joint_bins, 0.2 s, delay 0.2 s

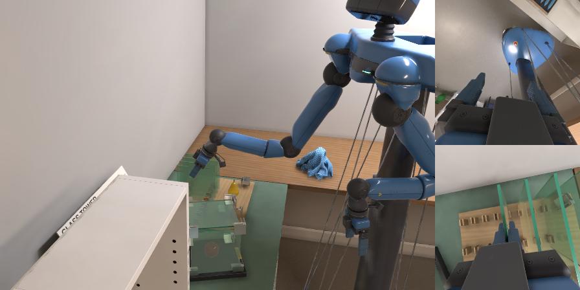R joints 11 20 82 -5 -73 8, 654 -349 151, 47 -17 -87, -34 -94 0, 9. L joints 1 -50 143 0 -100 -1, 118 216 137, -12 0 -99, 0 -100 0, 94. Torso joints 806. Base. Camera 790 1392 1060, -13 -91 -40, -99 13 2

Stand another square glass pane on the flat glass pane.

124 132 141 128 111 129 1 129 128 128 128 128 127 255 128 128 128 128
